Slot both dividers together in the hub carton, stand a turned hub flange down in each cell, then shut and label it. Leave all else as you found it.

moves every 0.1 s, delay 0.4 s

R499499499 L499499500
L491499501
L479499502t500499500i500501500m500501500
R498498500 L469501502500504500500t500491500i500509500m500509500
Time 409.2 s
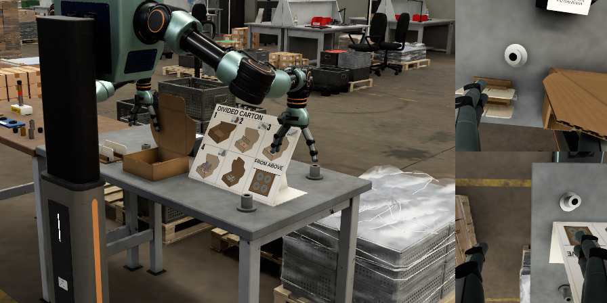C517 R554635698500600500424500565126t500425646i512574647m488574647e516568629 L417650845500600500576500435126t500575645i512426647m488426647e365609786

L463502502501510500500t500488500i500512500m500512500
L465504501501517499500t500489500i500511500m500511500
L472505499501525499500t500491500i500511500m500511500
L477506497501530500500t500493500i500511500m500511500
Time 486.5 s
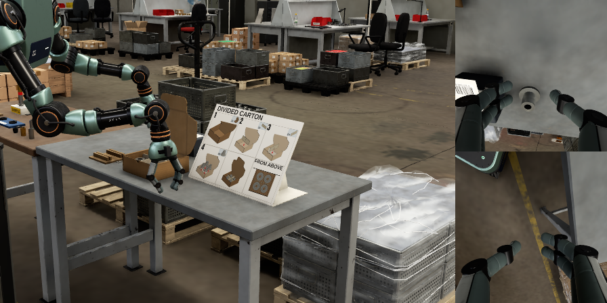C517 R456659684512599494585493552030t500476645i512523647m488523647e369608687 L424660886521597513426507567055t500537645i512464647m488465646e332586869

L508501508
hold
L499498499
hold
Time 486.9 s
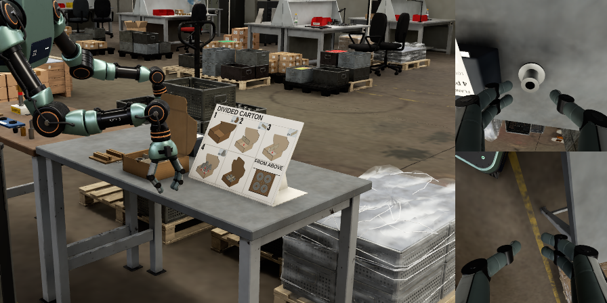C517 R456659684512599494585493552030t500476645i512523647m488523647e369608687 L437663899521597513425507566055t500537645i512464647m488465646e350591862

L500500499t500496500i500504500m500504500
L501508499i500503500m500503500
L502516499t500487498i500510499m500510499
L501519499499500500500t500498500i500502500m500501500
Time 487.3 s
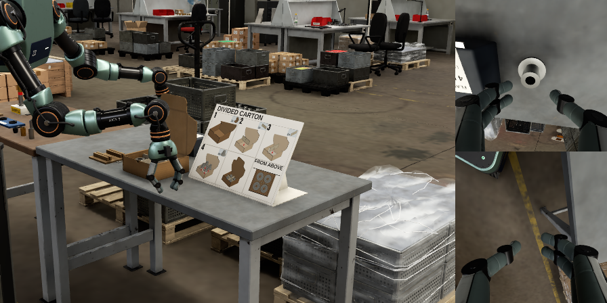C517 R455659684512599494585493552030t500476645i512523647m488523647e369608687 L438663901521597514425507566055t500537645i512464647m488465646e354591861

L500517499t500489498i500509498m500509498
L499515499t500504501i500498500m500498500
L498512499
L498506499i500496501m500496501
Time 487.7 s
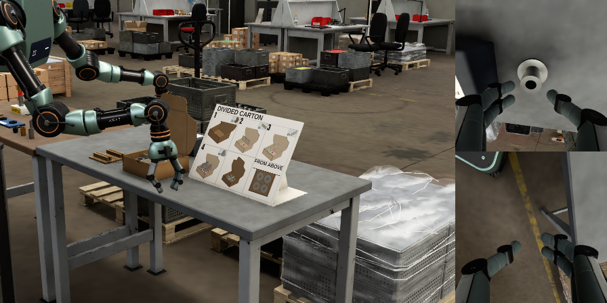C517 R455659684512599494585493552030t500476645i512523647m488523647e369608687 L439667901521597514425506566047t500532645i512468647m488468646e357592858

L499501499t500503501
hold
Lt500496500i500504500m500503500
Lt500492500i500507500m500507500
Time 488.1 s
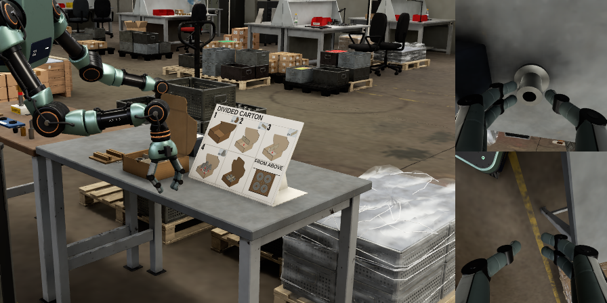C517 R455659684512599494585493552030t500476645i512523647m488523647e369608687 L439675901521597513426507566043t500531645i512470646m488470646e361592856

Lt500492498i500506499m500505499
Lt500498500i500502500m500502500
Lt500496500i500504500m500504500
Lt500501501
Li500504500
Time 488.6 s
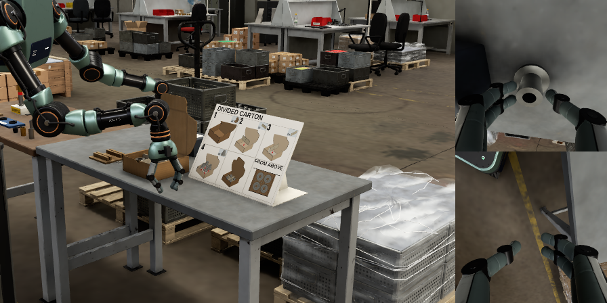C517 R455659684512599494585493552030t500476645i512523647m488523647e369608687 L439676901521597513425507566040t500529645i512472646m488471646e362592855

Lt500493498i500505499m500505499
Lt500481493i500512496m500512496
Lt500472488i500520493m500519493
Lt500475489i500519493
L499498499t500476490
Lt500477491m500518494
Lt500478491i500518494
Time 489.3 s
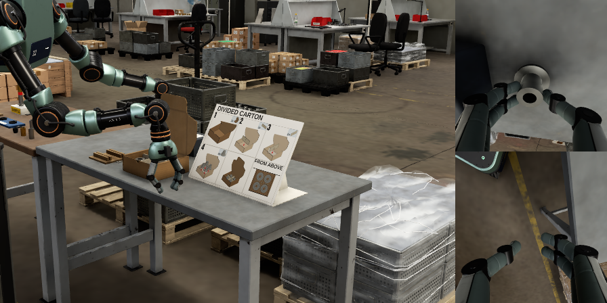C517 R456659684512599494585493552030t500476645i512523647m488523647e369608687 L439676901521597513425507566030t500524645i512477646m488476646e362592855

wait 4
L499497498t500479492i500517495m500517495
L499496497
hold
hold
L498481499501500499500
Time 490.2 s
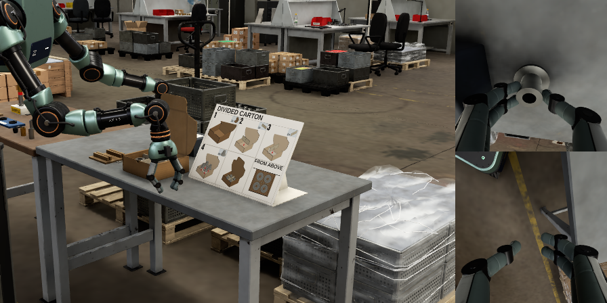C517 R455659684512599494585493552030t500476645i512523647m488523647e369608687 L439676901521597513425507566029t500523644i512477646m488476646e362592855

L496466498501499499500i500516495m500516495
L489460491501496500500t500480493
L482460481500493500500
L474469470500490500500t500481493m500515495
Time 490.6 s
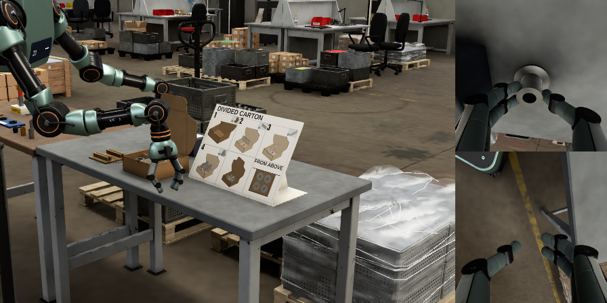C517 R456659684512599494585493552030t500476645i512523647m488523647e369608687 L439675900521597513425507566029t500523645i512477646m488476646e361592855

L468479462500487500500
L465484457500485500500i500515495
L465484456500484500500t500482493i500514495
L465485457499485500500m500514495
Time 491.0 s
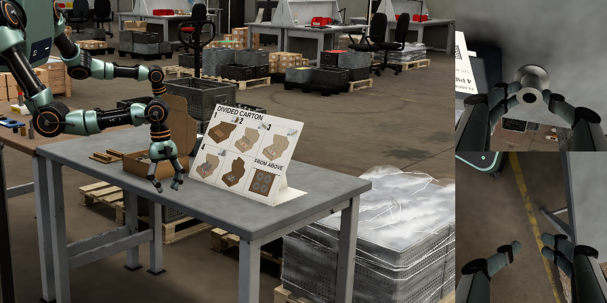C517 R456659684512599494585493552030t500476645i512523647m488523647e369608687 L435661897521597516422507562029t500523645i512477646m488476646e348591862

L465485457499485500500m500514496
L466486458499485500500
L466486456500484500500
L472487453500485500500
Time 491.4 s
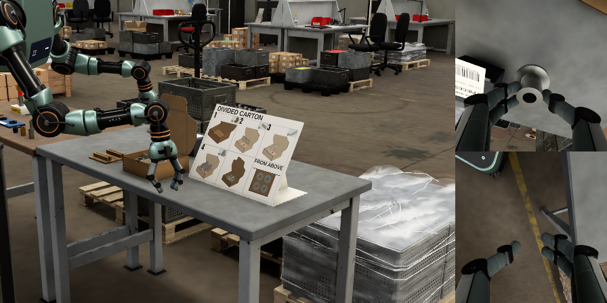C517 R455659684512599494585493552030t500476645i512523647m488523647e369608687 L419653877516596521409507541029t500523645i512477646m488476646e332587868

L480489449500485500500
L494493453500488500500
L505498457500492501500
L513501460500494501500
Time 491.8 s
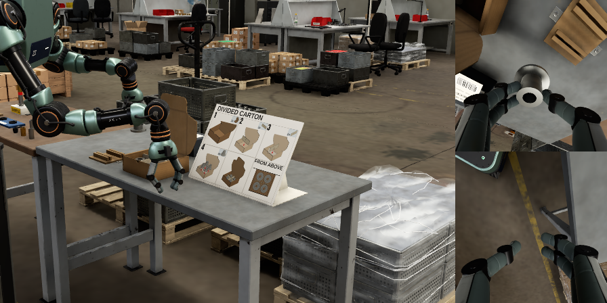C517 R455659684512599494585493552030t500476645i512523647m488523647e369608687 L407648861512596523403507523029t500523645i512477646m488476646e323586869

L522503461500496500500
L530506461500498500500
L535507461500499500500
L536507464
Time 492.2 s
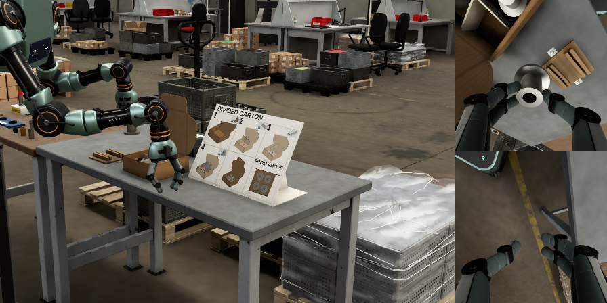C517 R455659684512599494585493552030t500476645i512523647m488523647e369608687 L404646839508597525400507504029t500523645i512477646m488476646e323606844

L529505472
L520503481
L509501491
hold
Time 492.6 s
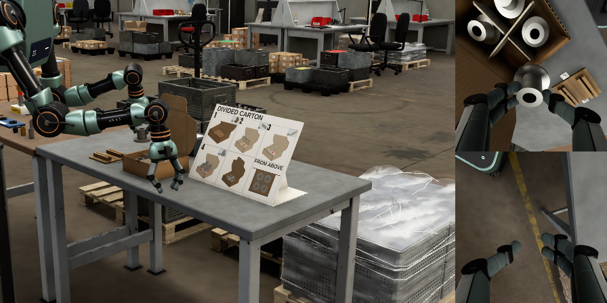C517 R456659684512599494585493552030t500476645i512523647m488523647e369608687 L418650822506597525400506500029t500523645i512477646m488476646e336616811

L498498500
hold
hold
hold
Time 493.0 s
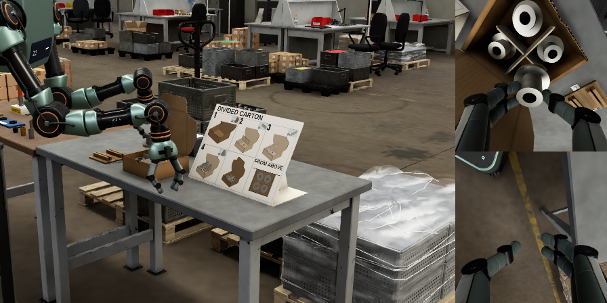C517 R456659684512599494585493552030t500476645i512523647m488523647e369608687 L426652815506597525400506501029t500523645i512477646m488476646e345615799

L499498500
L498499501
hold
hold
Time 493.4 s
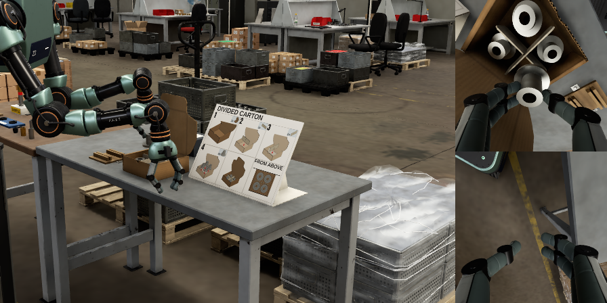C517 R456659684512599494585493552030t500476645i512523647m488523647e369608687 L426652815507597525400507501029t500523645i512477646m488476646e345615799

hold
L507503508
L514511516499500499500
L513518515
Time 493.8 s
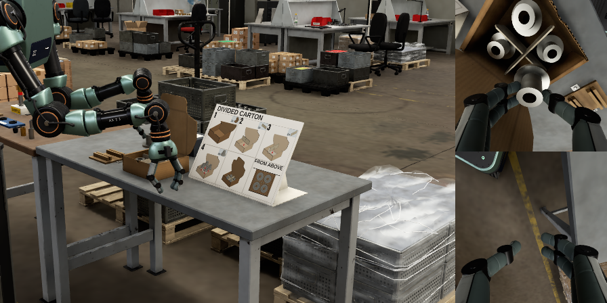C517 R456659684512599494585493552030t500476645i512523647m488523647e369608687 L426652816507597525400507501029t500523645i512477646m488476646e344615799

L507524509499500500500
L502527503
L499525500
L498522499
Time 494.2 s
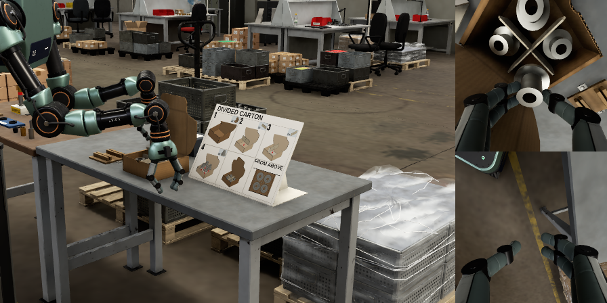C517 R455659684512599494585493552030t500476645i512523647m488523647e369608687 L430656820507597524400507501029t500523645i512477646m488476646e347615804

L498519499
L499514499
L499510500t500487496i500510497m500511497
L499504500t500495499i500504499m500504499
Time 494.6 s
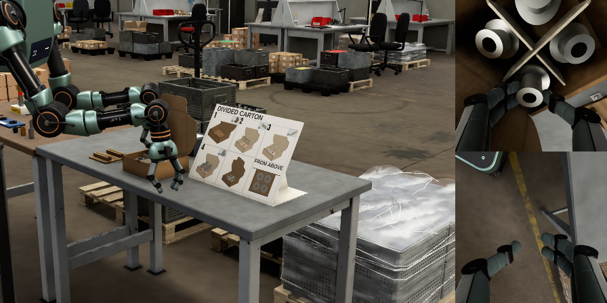C517 R456659684512599494585493552030t500476645i512523647m488523647e369608687 L431669822506597524400507500029t500523645i512477646m488476646e348615807

Lt500501500i500499500m500499500
Lt500502500i500498500m500498500
L499500500i500498500m500498500
Lt500501500
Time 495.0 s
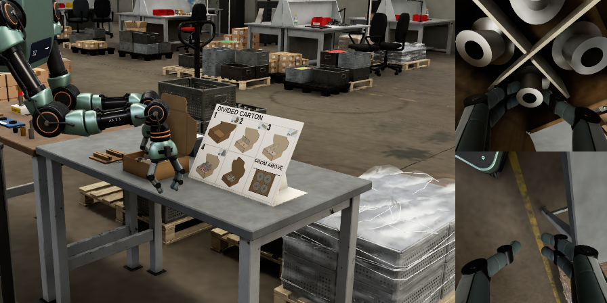C517 R456659684512599494585493552030t500476645i512523647m488523647e369608687 L431675822507597524400507501029t500523645i512477646m488476646e347615807

hold
hold
hold
hold
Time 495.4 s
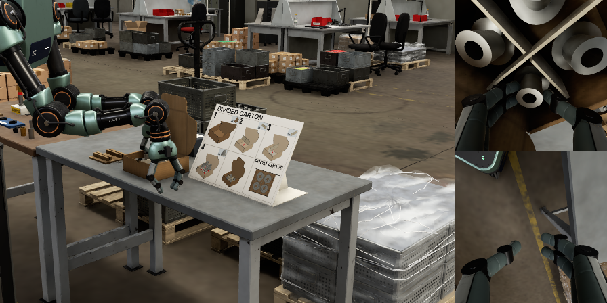C517 R456659684512599494585493552030t500476645i512523647m488523647e369608687 L431675821507597524400507501034t500526645i512475646m488474647e347615807

R500489505507503502500 L498487500
R501479510515507505500 L497475499t500498500i500503500m500504500
R502471512520510507500 L496467497499502498500t500494499i500505499m500505499
R503468514524511508500 L495464493498506495500t500487497i500509498m500510498
R503465515526512509500 L492469486497512489500t500484495i500512497m500512497
R502465516526512509500 L487477480495518484500t500503501i500499501m500499501
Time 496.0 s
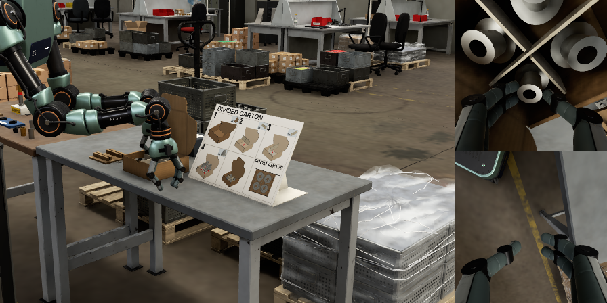C517 R456656686509600501587491549030t500476645i512523647m488523647e370607686 L431671822507597524400507501035t500526645i512474646m488473647e347615807

R502465516526512509500 L485482478494521483500i500495502
R502466516526512509500 L486485480495520483500
R502468516526512509500 L490489484496516486500t500505501
R502470515524511508500 L493492488497512490500
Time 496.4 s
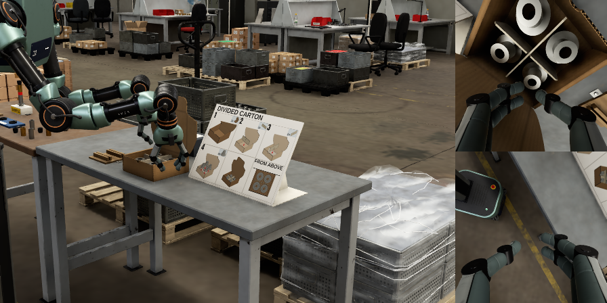C517 R457643693500594535595489529030t500476645i512523647m488523647e377602677 L429658817521596518403519513012t500513642i512484644m488484645e340616806

R502476512519509506500 L496496494498506495500
R501482509514507504500 L498499498499502498500
R499491505507503502500
R499496502
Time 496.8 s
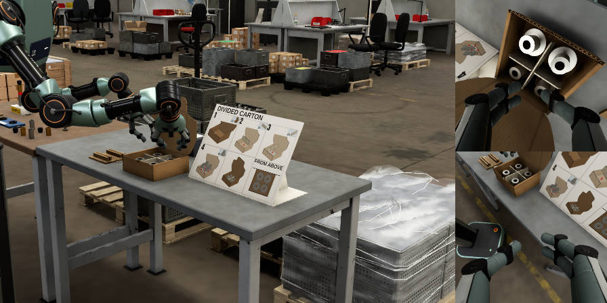C517 R458628701497574567599495509030t500476645i512523647m488523647e381597669 L424652808545589503416541536028t500523645i512478647m488478647e321616806

R499498501501500500500 L499499501
hold
hold
hold
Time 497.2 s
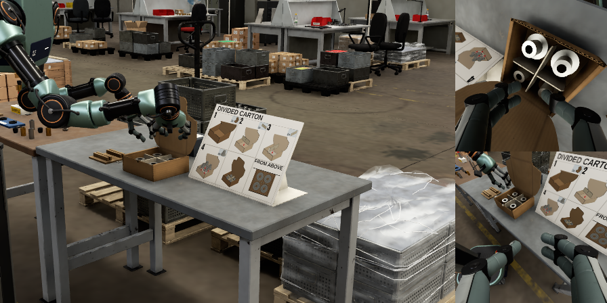C517 R459622704499562579600500501030t500476645i512523647m488523647e380597667 L424652807548588501419544539029t500524645i512477647m488477647e317615807

B501498505
B503495515
B505491527
B507487539
R500500499 B508484548
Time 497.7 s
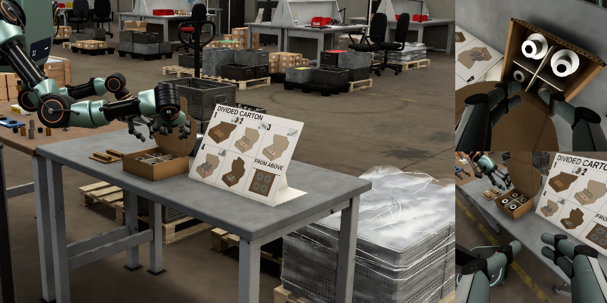C517 R459621704499561579600500501030t500476645i512523647m488523647e381597666 L424651807548588500419544538029t500524645i512477647m488477647e318615807

B510481556
B512478564
B513477569
B514476573
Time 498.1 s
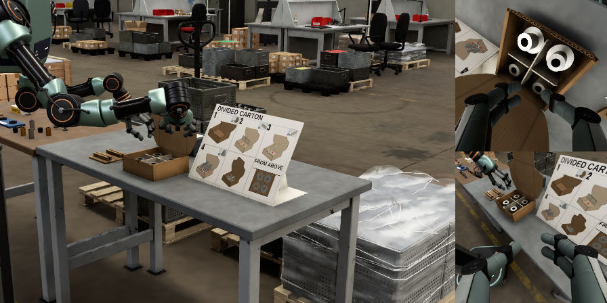C517 R463621712493561579600500508030t500476645i512523647m488523647e389597668 L421651812548588504416544532029t500524645i512477647m488477647e315615803

B515475578
B514475577
B514475576
B514476573
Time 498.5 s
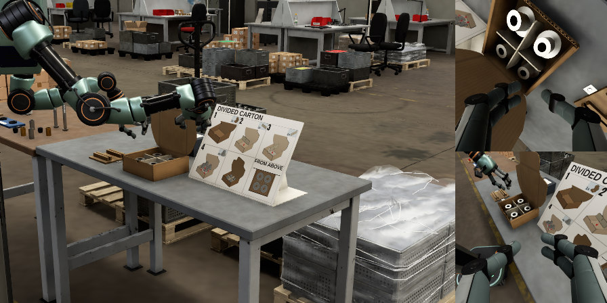C517 R473622731479561576596500527030t500476645i512523647m488523647e407597674 L412651822546588513412544516029t500524645i512477647m488477647e310615794

B513477570
B511479564
B510481557
B509485547
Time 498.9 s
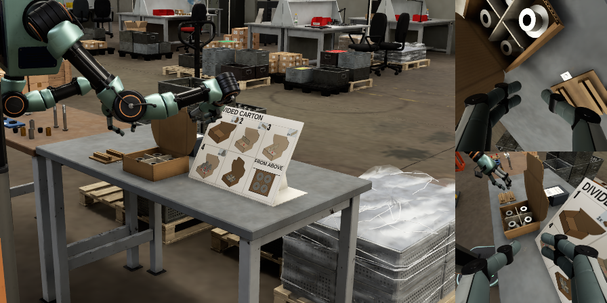C517 R479622758461561569587500549030t500476645i512523647m488523647e429597688 L399651832542588524410544495029t500524645i512477647m488477647e306615780

B507487539
B505491528
B502495515
hold
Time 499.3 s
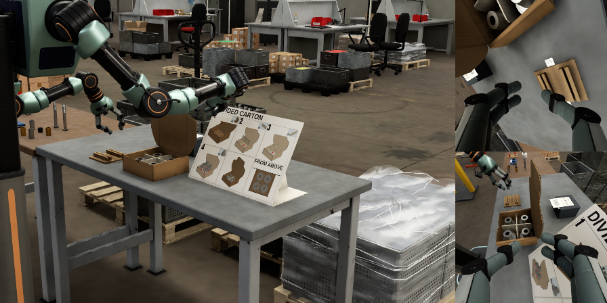C517 R479622779450561561577500563030t500476645i512523647m488523647e443597702 L388651837537588531413544479029t500524645i512477647m488477647e305615769

hold
hold
hold
hold
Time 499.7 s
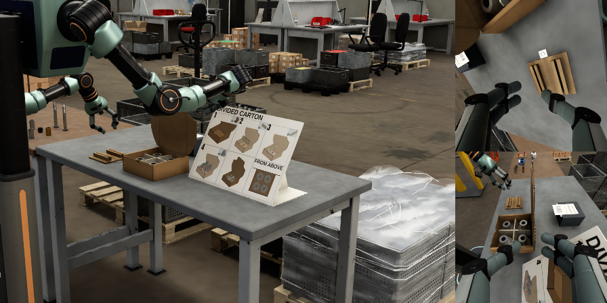C517 R478622792443561555570501571030t500476645i512523647m488523647e449597709 L380651839533588535416544470029t500524645i512477647m488477647e305615764

hold
hold
hold
hold
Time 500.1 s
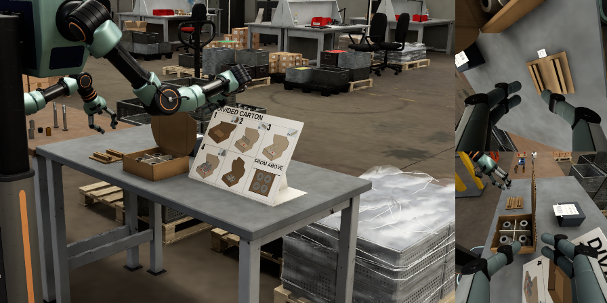C517 R477622791443561555570500571030t500476645i512523647m488523647e449597709 L380651839534588535416544470029t500524645i512477647m488477647e305615763

R498506499 L508493503492499498500
R499513499 L519487508483498496500
R499515500 L527481512476497495500
R499511501 L529480513471497495500
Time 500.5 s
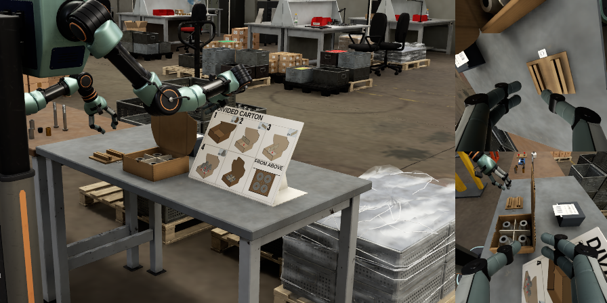C517 R478622791443561555570500571030t500476645i512523647m488523647e449597709 L380651839534588535416544470029t500524645i512477647m488477647e305615763

R498506500500500499500 L530478514470497494500
L529477513470497494500
L529477511470496493500
L530478511470496493500
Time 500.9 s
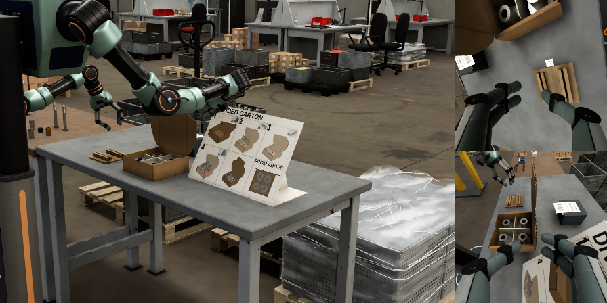C517 R477625791443561555570500571030t500476645i512523647m488523647e448598709 L386648841537591521418542461029t500524645i512477647m488477647e309616780

L529479511471497494500
L528480512473497494500
R500499499 L523484509478497495500
L516488505485498496500
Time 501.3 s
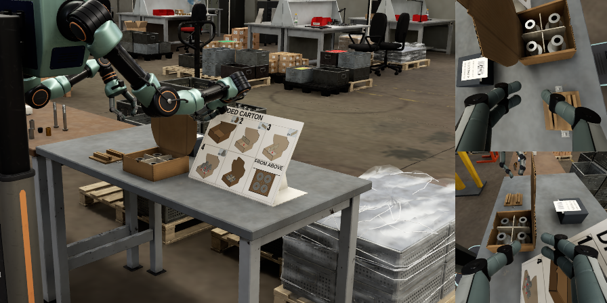C517 R477628791444562555570500571030t500476645i512523647m488523647e448598709 L401638847546586477425524438029t500524645i512477647m488477647e320609806

L508493502492499498500
hold
hold
hold
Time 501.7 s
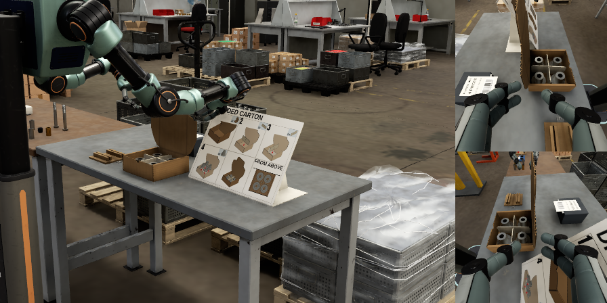C517 R477628791444562555570500571030t500476645i512523647m488523647e448598709 L413630851554566449429504430029t500524645i512477647m488477647e332600819

hold
hold
R495506510500501501500t500504500i500495500m500495500 L507507492500498500500t500495500i500505500m500505500
R491514519499501501500 L514515484
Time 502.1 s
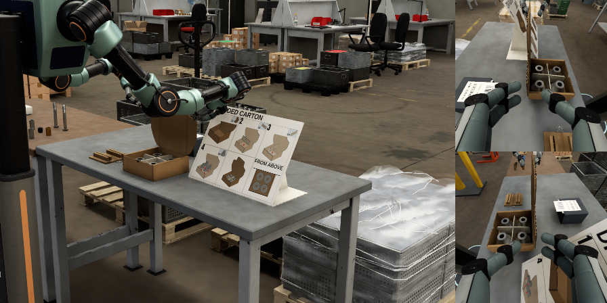C517 R477628791444562555570500571030t500476645i512523647m488523647e448598709 L416628852556561444430500429029t500524645i512477647m488477647e334598821

R488516520t500504500i500495500m500495500 L515517482500498500500i500506500m500506500
R488514516t500504500i500495500m500495500 L513515486t500495500i500505500m500505500
R487513512t500504500i500496500m500496500 L512512487t500498499i500502499m500502499
R488510509t500502500i500498500m500498500 L510510488t500495498i500504498m500504498
